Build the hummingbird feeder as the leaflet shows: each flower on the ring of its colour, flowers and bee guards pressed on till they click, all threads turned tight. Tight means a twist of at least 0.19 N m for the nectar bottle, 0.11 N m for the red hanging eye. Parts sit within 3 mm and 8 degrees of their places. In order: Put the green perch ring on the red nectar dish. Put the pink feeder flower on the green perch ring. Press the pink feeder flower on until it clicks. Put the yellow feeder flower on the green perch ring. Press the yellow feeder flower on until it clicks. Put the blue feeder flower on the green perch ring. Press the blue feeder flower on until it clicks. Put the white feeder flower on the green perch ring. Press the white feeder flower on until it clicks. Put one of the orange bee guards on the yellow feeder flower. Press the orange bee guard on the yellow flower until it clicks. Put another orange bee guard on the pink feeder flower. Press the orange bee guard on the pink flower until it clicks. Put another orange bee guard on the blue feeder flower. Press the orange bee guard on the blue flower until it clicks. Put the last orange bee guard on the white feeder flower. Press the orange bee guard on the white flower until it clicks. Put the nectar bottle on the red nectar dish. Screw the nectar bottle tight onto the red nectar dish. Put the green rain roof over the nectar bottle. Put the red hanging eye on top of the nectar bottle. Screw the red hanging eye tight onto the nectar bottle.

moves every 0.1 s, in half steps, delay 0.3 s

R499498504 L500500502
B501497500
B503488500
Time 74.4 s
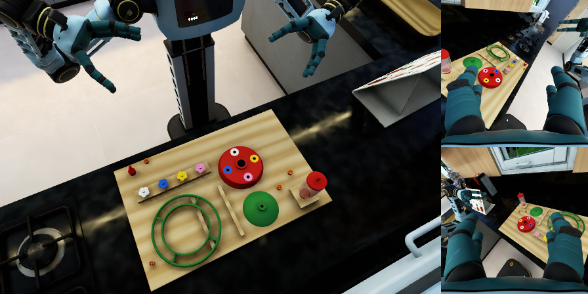C563 R446612362588539474460535415112t519434631i519566631m481566631r481434631e377658405 L549632388431536437428458555112t519566631i519434631m481434631r481566631e587675467

L498498502 B506475501
B508463501
B511454501
R489504494 B513447501
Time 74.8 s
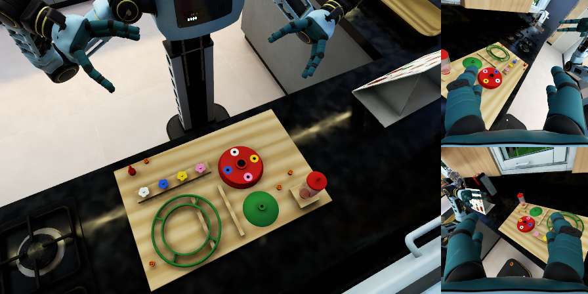C563 R445611361588539474459534415112t519434631i519566631m481566631r481434631e376658403 L548633387431536437428457555112t519566631i519434631m481434631r481566631e586675466

B514443501
B514441501
B513442501
B512446501
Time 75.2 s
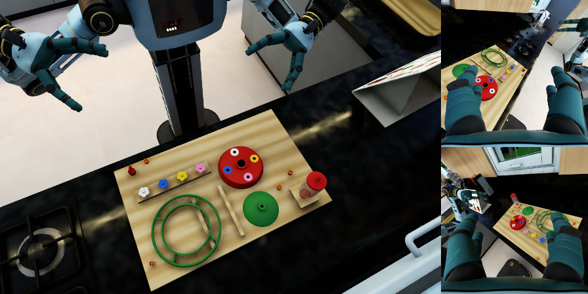C563 R428612347588539474460535415112t519434631i519566631m481566631r481434631e361658392 L530632374431536437428458555112t519566631i519434631m481434631r481566631e571675454

B511454501
B509463501
B506474501
B503486501
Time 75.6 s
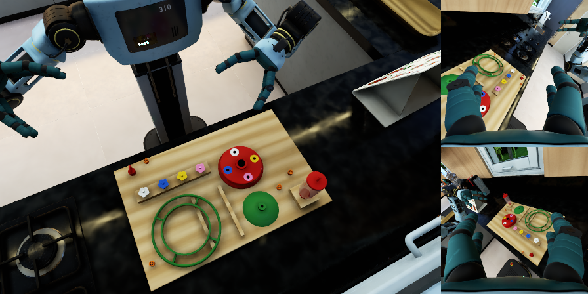C563 R408612332589539475460535415112t519434631i519566631m481566631r481434631e342658376 L511632359432537437427458554112t519566631i519434631m481434631r481566631e551675440

hold
hold
hold
hold
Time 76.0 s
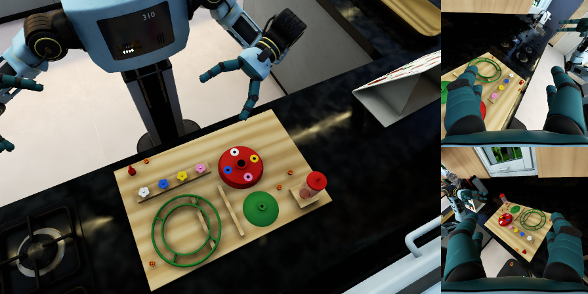C563 R401612326589539475461535415112t519434631i519566631m481566631r481434631e332657369 L503632353432537437427458554112t519566631i519434631m481434631r481566631e542675433

hold
hold
R499498504
hold
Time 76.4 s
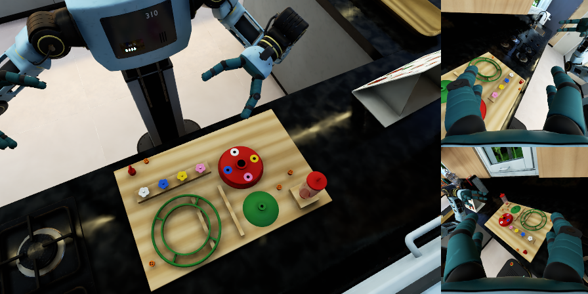C563 R402611327589539475460535415112t519434631i519566631m481566631r481434631e332658369 L504632354432536437427458554112t519566631i519434631m481434631r481566631e542675433

hold
hold
hold
R502504500t500501500i500499500m500499500r500501500 L498502500500498500500t500499500i500501500m500501500r500499500
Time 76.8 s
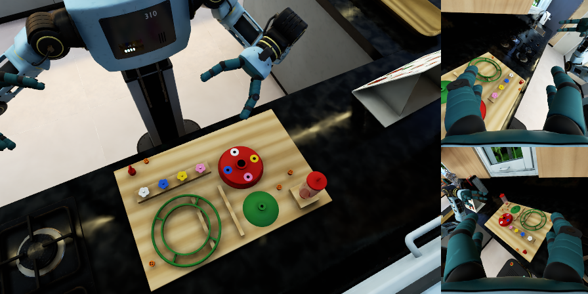C563 R402612327589539475460535415112t519434631i519566631m481566631r481434631e332658369 L504632354432536437427458554112t519566631i519434631m481434631r481566631e542675433

R517524490504502503500t500512500i500488500m500488500r500512500 L494522483506492499500t500488500i500512500m500512500r500488500
R535548476509504505500 L489544462514482500500
R553574463515506510500t500511500i500489500m500489500r500511500 L484568441522474499500t500489500i500511500m500511500r500489500
R563590452517506510500t500511499i500490499m500490499r500510499 L481584427527468497500t500489500i500511500m500511500r500489500
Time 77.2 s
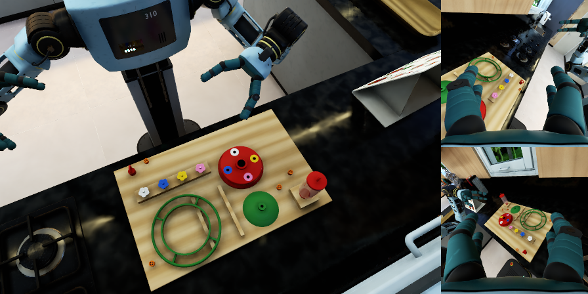C563 R402612327589539475460535415112t519435631i519565631m481565631r481435631e332658369 L504633354432537436427458554112t519565631i519435631m481435631r481565631e542675433

R568600446519508513500t500511500i500489500m500489500r500511500 L478590420529464498500t500489500i500511500m500511500r500489500e483508476
R570602445519508513500t500511500i500489500m500489500r500511500 L479592418529462498500t500489500i500511500m500511500r500489500e476510467
R572604447519508513500t500512500i500489500m500489500r500511500 L477594418529462498500t500489500i500511500m500511500r500489500
R574602447519508513500t500512500i500489500m500489500r500511500 L477594418529462498500t500489500i500511500m500511500r500489500
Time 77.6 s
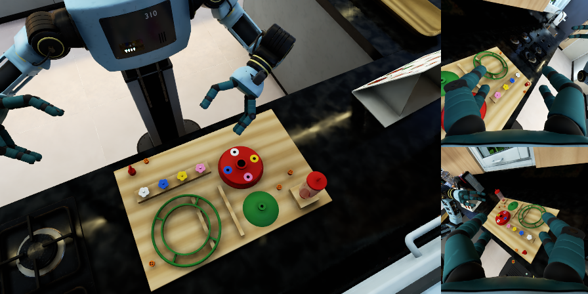C563 R409622321586545476457539419087t519449631i519552631m481552631r481448631e332658370 L502642345440544433421453540088t519552631i519447631m481447631r481553631e541675432

R574602447519508513500t500505500i500489500m500489500r500511500 L477594418529462496500t500494500i500511500m500511500r500489500
R570604445519510513500t500505500i500495500m500495500r500505500e508436455 L479592418529462496500t500495500i500504500m500504500r500496500
R564606442519512513500i500495500m500495500r500505500e538494444 L479594418529462496500t500497500i500505500m500505500r500495500
R566604442519512511500t500506499i500493499m500493499r500507499 L477594418529462498500t500496499i500505499m500505499r500495499
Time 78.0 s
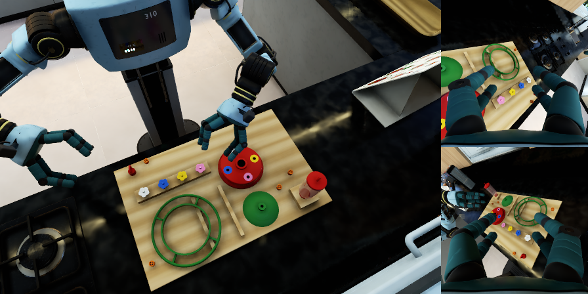C563 R423641311581554479451545426056t519465631i519538631m481538631r481462631e330652368 L498660329456557431415449512058t519536631i519462632m481462632r481538632e537677426

R572604443519510513500t500501500i500499500m500499500r500501500 L477594416529462498500t500490498i500515497m500515497r500485497
R576604445517508512500i500499500m500499500r500501500 L477592416529462498500t500499500i500501500m500501500r500499500
R578602448516508514500i500501500m500501500r500499500 L477592418529464496500
R578602448517508512500 L478590422527464495500e441462426
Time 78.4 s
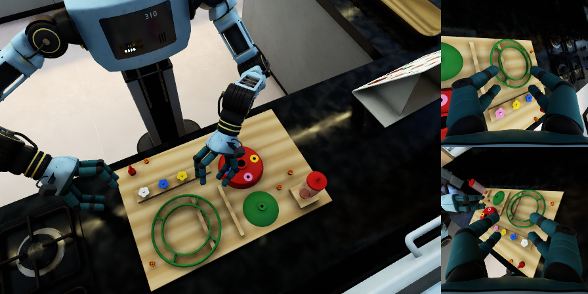C563 R434659301576562482444550434045t519470631i519531631m481531631r481469631e335648359 L494676315471570434414450485047t519531631i519468631m481468631r481532631e530676416

R576602447519510513500 L482578437523470497500t500502500e452460437
R576604447519510513500 L490562456517476496500i500499500m500499500r500501500e468464453
R574602447518510515500 L495540475e484474472
R571598449516508514500 L499522490504492499500e496482483
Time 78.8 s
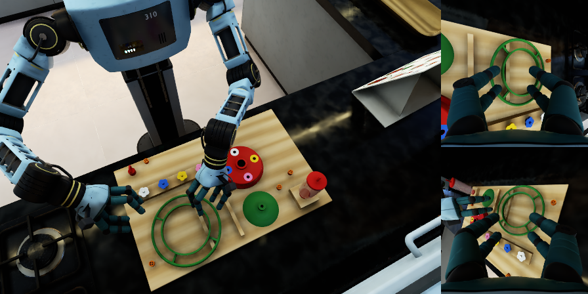C563 R446676291571569486438553442046t519469631i519531631m481531631r481469631e350658350 L491692301484581443419456461046t519531631i519469631m481469631r481531631e520673404

R560586460513506512500 L501510496e501488492
R544570474509506509500
R524546485
R513524494
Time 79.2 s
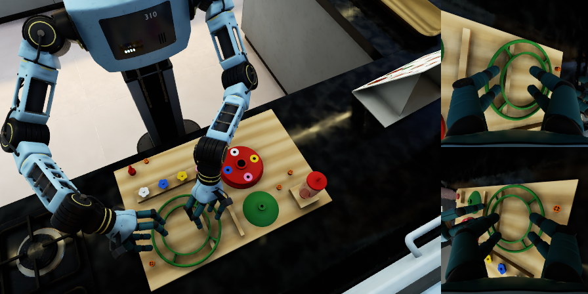C563 R457694282566575492432554451046t519469631i519531631m481531631r481469631e368663344 L490699296490584447422460452047t519531631i519469631m481469631r481531631e517668398

hold
R504502501
R502500500
hold
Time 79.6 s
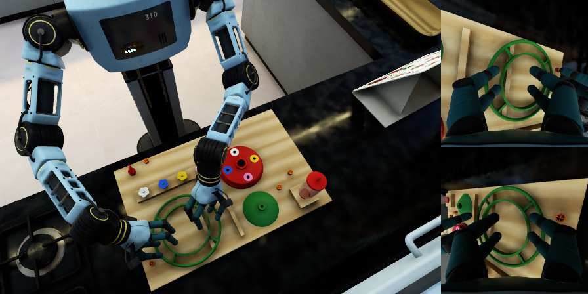C563 R462701279563577493429554454046t519469631i519531631m481531631r481469631e378663342 L490699296490584447422460451047t519531631i519469631m481469631r481531631e517667398

hold
hold
hold
hold
R499498506 L501498506
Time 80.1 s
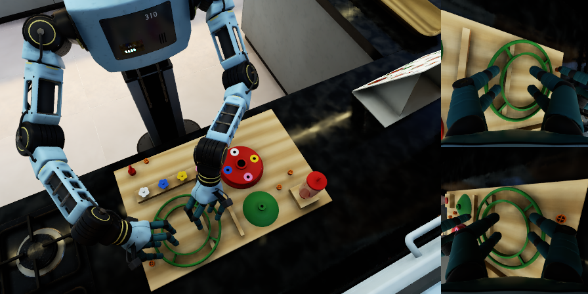C563 R462702278563577492429553454046t519469631i519531631m481531631r481469631e378664342 L490699296490584447422460451047t519531631i519469631m481469631r481531631e517667398

R499496506
L501498506
hold
R501498504
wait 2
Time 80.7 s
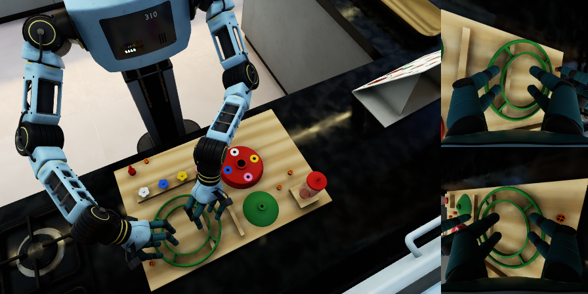C563 R462701279563577492429553454046t519469631i519531631m481531631r481469631e378664342 L490699296490584447422460451047t519531631i519469631m481469631r481531631e517667398

R500510502 L502508502
R500522500 L500520500
R500532500 L500528500
R500534502 L500530500
R499524504 L500520502
hold
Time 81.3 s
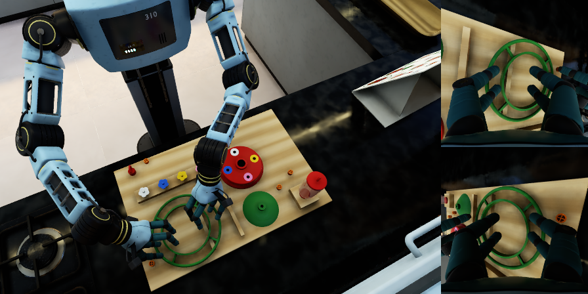C563 R462703279563577492429553454046t519469631i519531631m481531631r481469631e378664342 L490700296490584447422460451047t519531631i519469631m481469631r481531631e517668398

hold
hold
R502498502
hold
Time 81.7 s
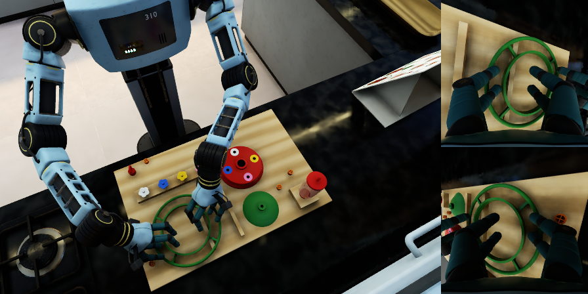C563 R462708278563577492429553454046t519469631i519531631m481531631r481469631e379665343 L489704296490584447422460451047t519531631i519469631m481469631r481531631e516669399

Rm500501500
R503500504t500503500i500496500m500496500r500504500 L498502502t500498499i500504499m500504499r500496499
R509502509t500509499i500487498m500488498r500513498 L492506497t500492498i500513497m500513497r500487497
R513504512t500515496i500478494m500478494r500522494 L490506497t500497500i500506499m500506499r500494499
Rt500499500i500501500m500501500r500499500 L492504497t500491499i500514497m500514497r500486497
Rt500495501 Lt500502501i500495501m500498501r500505501
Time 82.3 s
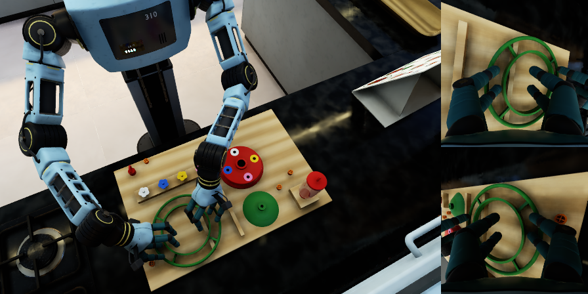C563 R462708278563577492429553454043t519470631i519530631m481530631r481470631e379665343 L489705296490584447422460451044t519530630i519470631m481470631r481530631e516669399

Rt500492502m500505502 Lt500503501m500498501
R507486507 L498486502
R507464507m500500501 L501462504m500499501
R521448523 L517448522498500502500m500501501
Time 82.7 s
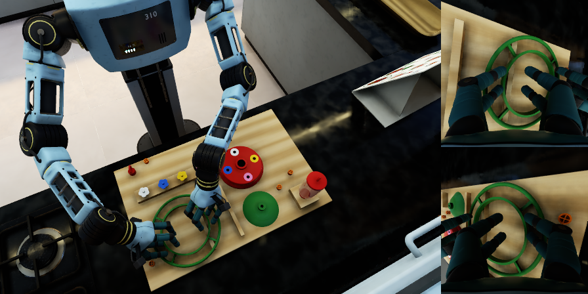C563 R463708279563577492429553454032t519474630i519523630m481529630r481477630e379665343 L489705295490584447422460451028t519523630i519480629m481473630r481520629e515668398

R542446550500500502500m500497500 L540450550m500503500
R562456579m500496499 L562462577497500504500m500504500e563526559
R578466595497500504500m500495499 L578472593497500506500m500505500e571532576
R583474602497500504500m500494499 L585482602m500506499e573530588
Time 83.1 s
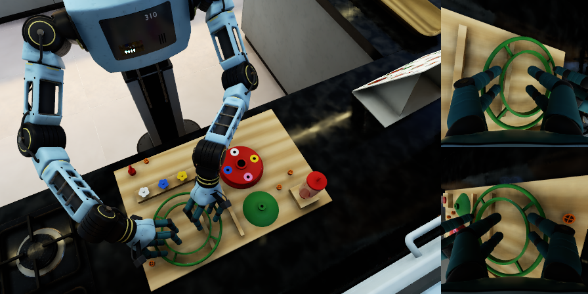C563 R465703281563577492429553454041t519472631i519528631m481532632r481472631e379664342 L489700296490584446422460451040t519528631i519472631m481468632r481528631e517668398

R587480604497500504500m500494499 L587486604499502506500m500507499e572522594
R587484606499500504500m500493499 L587490604499502506500e569516600
R587486606499500504500 L587494604499502506500m500507499
R587490606499500504500m500492499 L585498604m500507499
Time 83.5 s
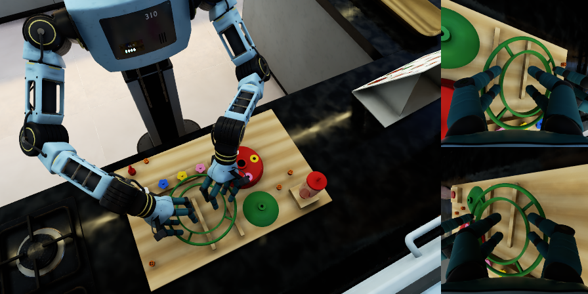C563 R477697295561579491427550453041t519471631i519528631m481532631r481472631e380665343 L502695311488583445423457452041t519528631i519472631m481468632r481528631e528672410

R587494606497500504500e569514513 L585502604499500504500m500508499
R587498604497500504500m500492499 L585504604499500506500
R585498602497500504500m500491499 L583506602m500509498
R573504588 L569510588499502506500
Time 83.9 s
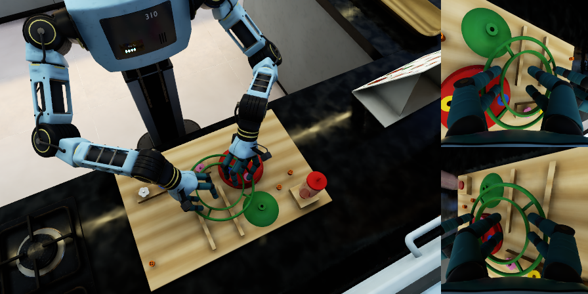C563 R489696310559580490426548453041t519471631i519528631m481531631r481472631e387667343 L515694326486582444424455453041t519528631i519472631m481469632r481528631e540674427

R552514565500500502500m500491499 L550516563m500509498
R531518540m500490498 L527520538e506494547
R513516520 L512516520m500509498
R505510511 L503510508m500509498
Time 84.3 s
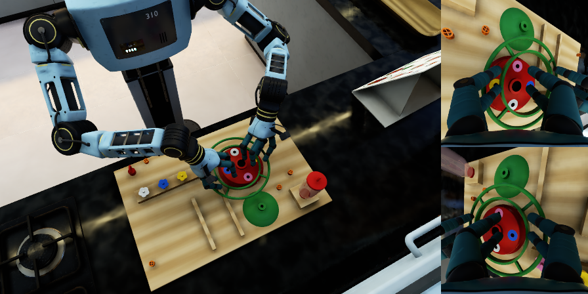C563 R505696328556582489425545452041t519471631i519528631m481531631r481472631e399668346 L530696343483581443426452454041t519528631i519472631m481470631r481528631e548671446

R501506504m500489498 L499504504m500510498
R501502504 L497502504m500510499
hold
Lm500510499
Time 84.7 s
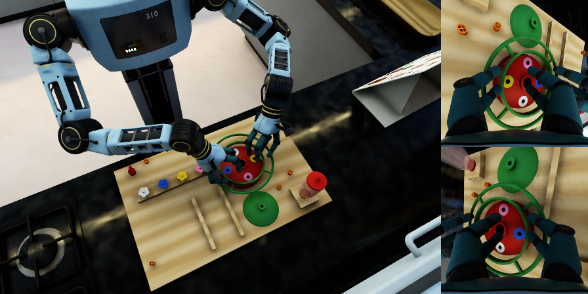C563 R508698331556582489424545452041t519471631i519528631m481530631r481472631e402669348 L533698347482581444426452454041t519528631i519472631m481470631r481528631e549670453

Rm500489498
Lm500511498
hold
R498502500m500488498 L494502499
R498510500498500498500 L494510499496498499500
R498520500495500495500 L492520501494498497500m500512498
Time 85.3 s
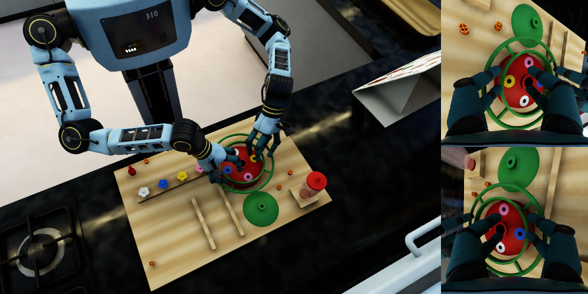C563 R508699332556582489424545452041t519471631i519528631m481530631r481472631e403669348 L533699347483581444425452454041t519528631i519472631m481470631r481528631e549670453

R498528502 L492526501494498497500
R497528504 L492528503
R501522508 L495520507
R504512515m500488498 L498512514
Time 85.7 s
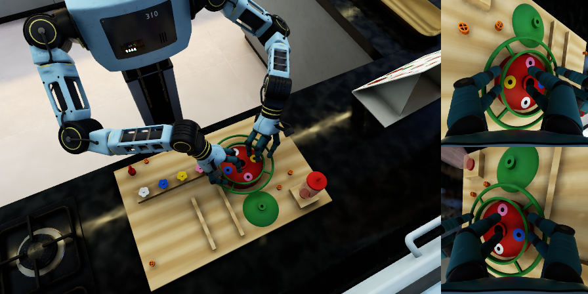C563 R508700332557581487425545451041t519471631i519528631m481529631r481472631e402670348 L533701347484580443425452454041t519528631i519472631m481470631r481528631e548670454

R508506519 L502504518m500513498
R507504523 L501504520
R506510519m500487498 L500508516
R502516512 L497514510
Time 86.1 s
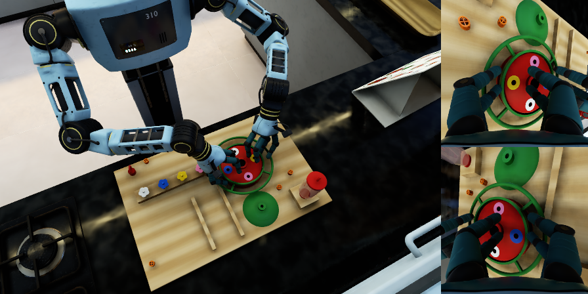C563 R508704332557581487425544451041t519471631i519528631m481529631r481472631e401671349 L533704348484580442425452454041t519528631i519472631m481470631r481528631e548671456

R501516504 L496514503
R500512502 L494512499
hold
Rm500487498 Lm500513498
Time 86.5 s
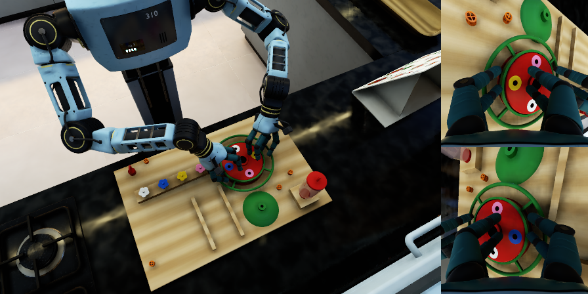C563 R509705335557581486425544451041t519471631i519528631m481529631r481472631e402672350 L534705351485580442425452454041t519528631i519472631m481471631r481528631e548669459

hold
hold
R494498497t500497500i500503500m500491499r500497500 L500494502t500503500i500497500m500510498r500503500
R491494495 L505490507m500509498
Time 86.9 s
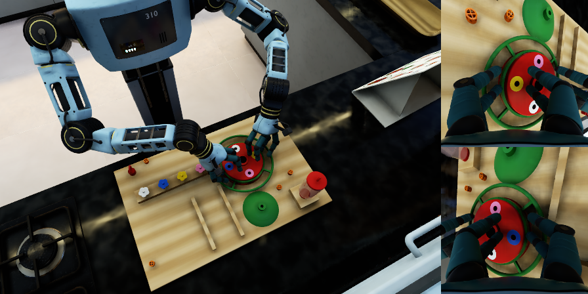C563 R509706335557581486425544451041t519471631i519528631m481528631r481472631e402672350 L535707351485580442425452454041t519528631i519472631m481471631r481528631e548670459

R489492494m500492499 L505488507
R491488495m500494499 L501486504m500506499
R494476497m500497499 L499474504m500503499
R496462499m500499499 L498462502m500501500
R498466500m500501499 L498466502m500499500
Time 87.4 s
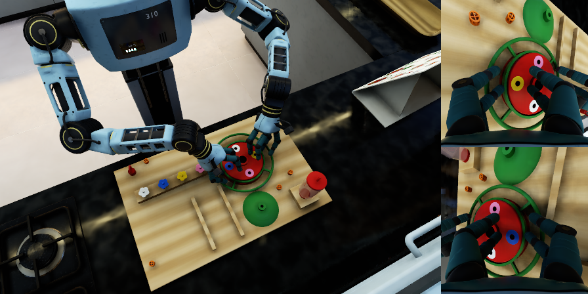C563 R508706335557581487425545451046t519469631i519531631m481525631r481469631e401672350 L536706352484580442425452454046t519531631i519469631m481475630r481531631e549669460

Rm500502500 Lm500497500
Rm500503500 Lm500496500
Rm500505501 Lm500495501
Rm500506501 Lm500495501
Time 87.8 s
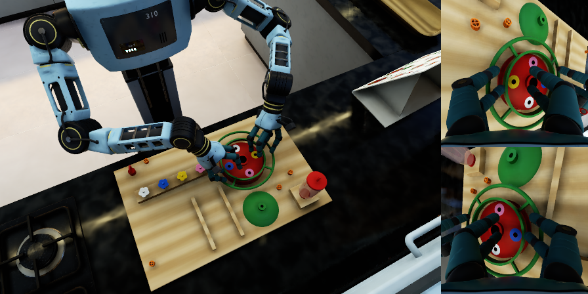C563 R508701334557581487425545451046t519469631i519531631m481525630r481469631e401671349 L536701352484580442425452454046t519531631i519469631m481475630r481531631e550667460

hold
hold
hold
R494500499 L496498499m500499500
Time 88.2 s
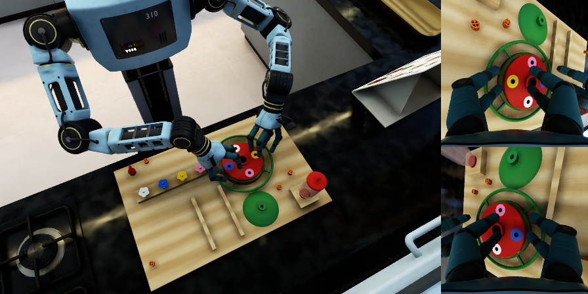C563 R508700334557581487425545451046t519469631i519531631m481530631r481469631e401671348 L536700352484580442425452454046t519531631i519469631m481470631r481531631e550667460

L494498497
hold
L496498499
hold
hold
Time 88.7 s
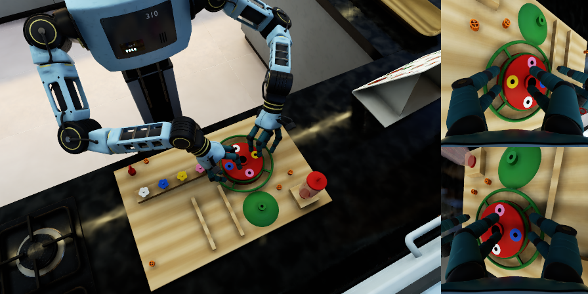C563 R507701334557581487425545451046t519469631i519531631m481531631r481469631e401671348 L535700352484580442425452454046t519531631i519469631m481469631r481531631e550667460

R480474499 L482486498499506496500
R460450497 L467474492497516492500
R430428493e450490481 L445472487498526486500
R406422492 L432480483498534482500
R392420490 L422488480499538478500
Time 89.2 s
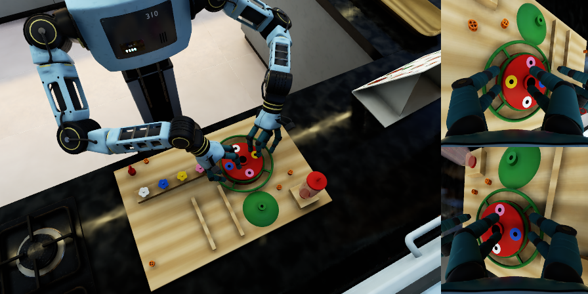C563 R506699334557581487425545451046t519469631i519531631m481531631r481469631e400671348 L534700351484579441424452456046t519531631i519469631m481469631r481531631e550667459

R388418489 L420492477497540477500
R388418489 L420494477497540477500
R388418491 L420496477497540477500
R386418491 L420498477497540477500
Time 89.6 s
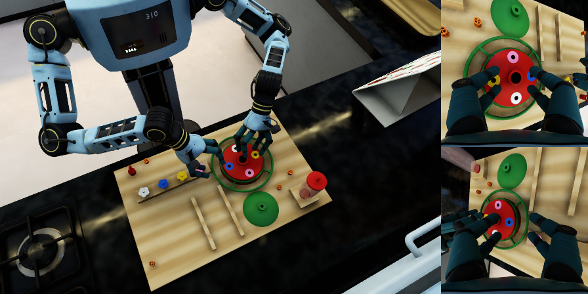C563 R492686332558580486425545451046t519469631i519531631m481531631r481469631e390669345 L524697348482581444413461471046t519531631i519469631m481469631r481531631e550669453

R386420491 L420500477497540477500
R386420491 L420504479497540479500
R390422491e425464506 L422506480497540479500e474514440
R404430493 L422508480497540477500e470514439
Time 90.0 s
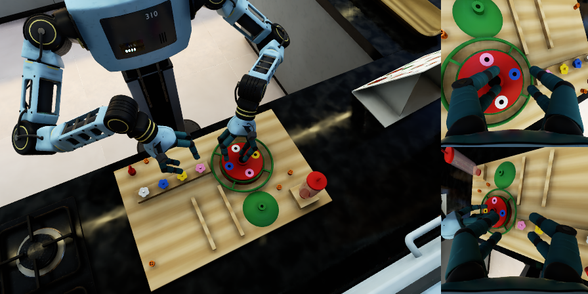C563 R474673331558580486426545451046t519469631i519531631m481531631r481469631e376664343 L511696344480582447404472493046t519531631i519469631m481469631r481531631e547671444

R422444494 L422510480497540477500
R448464497 L422512478497540477500
R470480498 L426516480499540480500
R486490500 L436518483498536482500
